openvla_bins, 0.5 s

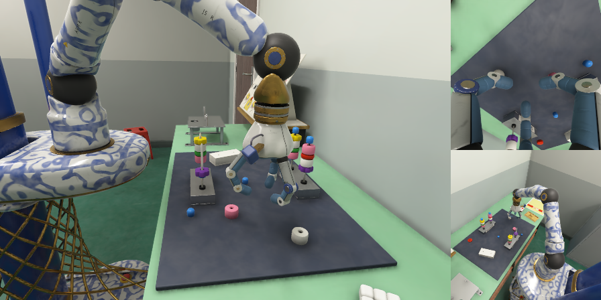R 75 87 486, -3 93 35, -54 -31 78, 46, tips 0 -31 133, 27 16 132, -27 15 132. Base. Camera 353, 2 -94 -35

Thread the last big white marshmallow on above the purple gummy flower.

180 167 128 128 128 128 83 128 128 128 128 128 128 128 128 128 128 128 128
